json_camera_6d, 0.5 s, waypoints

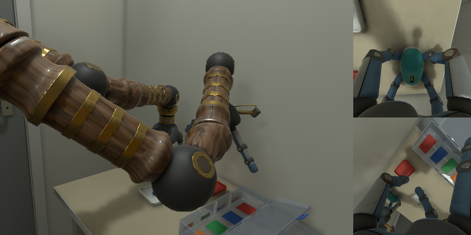R 130 109 936, 3 88 46, -79 31 -53, 30, tips 0 -25 179, 146 0 157, 0 25 179, -146 0 157. L -52 187 1172, -8 95 31, -99 -11 10, 81, tips 0 51 178, 50 -1 178, 1 -49 178, -48 1 178. Camera 1366, 7 -95 -31
{"right": {"position": [0.130, 0.109, 0.936], "rotation": [0.610, 0.350, -0.711, -0.792, 0.307, -0.528], "gripper": 0.030, "thumb": [0.000, -0.025, 0.179], "index": [0.146, 0.000, 0.157], "middle": [0.000, 0.025, 0.179], "ring": [-0.146, 0.000, 0.157]}, "left": {"position": [-0.052, 0.187, 1.172], "rotation": [-0.129, 0.304, -0.944, -0.989, -0.112, 0.099], "gripper": 0.081, "thumb": [0.000, 0.051, 0.178], "index": [0.050, -0.001, 0.178], "middle": [0.001, -0.049, 0.178], "ring": [-0.048, 0.001, 0.178]}}

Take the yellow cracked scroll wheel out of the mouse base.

{"right": {"position": [0.129, 0.116, 0.941], "rotation": [0.616, 0.289, -0.733, -0.785, 0.305, -0.540], "gripper": 0.031, "thumb": [0.000, -0.025, 0.179], "index": [0.146, 0.000, 0.157], "middle": [0.000, 0.025, 0.179], "ring": [-0.146, 0.000, 0.157]}, "left": {"position": [-0.051, 0.175, 1.168], "rotation": [-0.129, 0.303, -0.944, -0.989, -0.113, 0.099], "gripper": 0.086, "thumb": [0.000, 0.053, 0.179], "index": [0.053, -0.001, 0.178], "middle": [0.000, -0.053, 0.179], "ring": [-0.053, 0.000, 0.179]}}
